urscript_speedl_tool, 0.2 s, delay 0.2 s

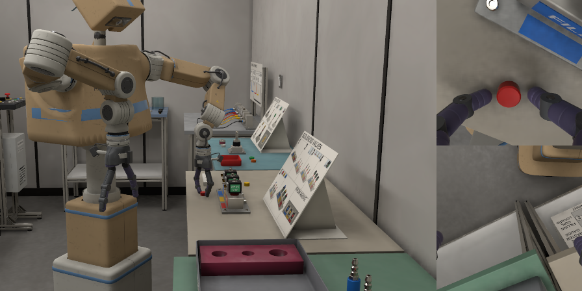R -259 409 1375, 0 100 0, 43 0 90, 126, tips 0 -74 146, 0 74 147. L -52 561 1998, 0 100 0, 55 0 -83, 35, tips 0 26 146, 0 -25 146. Base. Camera 1426, 0 19 98, 100 -1 0

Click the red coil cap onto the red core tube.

speedl(in_tool([0.000, 0.000, 0.000, 0.00, 0.00, 0.00]), a=5) # right
rq_move(0) # right
set_thumb([0.000, 0.000, 0.000]) # right
set_index([0.000, 0.000, 0.000]) # right
speedl(in_tool([-0.003, 0.004, -0.001, 0.00, 0.00, 0.00]), a=5) # left
rq_move(212) # left
set_thumb([0.000, -0.012, 0.000]) # left
set_index([0.000, 0.015, 0.000]) # left
set_base([0.000, 0.000, 0.00])
